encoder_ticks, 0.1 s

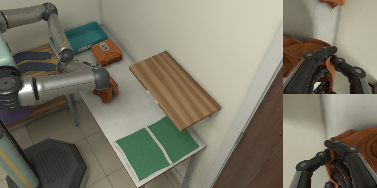R joints 82 13 -120 112 -77 -75 18, 544 -49 919, 83 5 -55, -56 2 -83, 1, tips 0 -5 144, 23 -3 144, 0 13 148, -23 2 145. L joints 77 18 -114 112 -73 -78 8, 545 58 913, 83 -2 -56, 56 4 83, 4, tips 0 8 144, 23 6 143, 0 -13 147, -23 -1 146. Torso joints 797. Base. Camera 152 -1052 2130, 33 53 -78, 85 -52 1
2985,2192,687,3328,1177,1199,2255,1,0,-5,144,23,-3,144,0,13,148,-23,2,145,2925,2254,753,3328,1220,1159,2138,4,0,8,144,23,6,143,0,-13,147,-23,-1,146,797,0,0,2048

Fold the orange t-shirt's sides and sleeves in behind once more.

3010,2207,711,3357,1165,1264,2250,0,0,5,138,23,-3,144,0,3,144,-23,-1,144,2899,2282,835,3350,1149,1205,2130,0,0,-2,139,23,7,143,0,-4,144,-23,2,144,797,0,0,2048
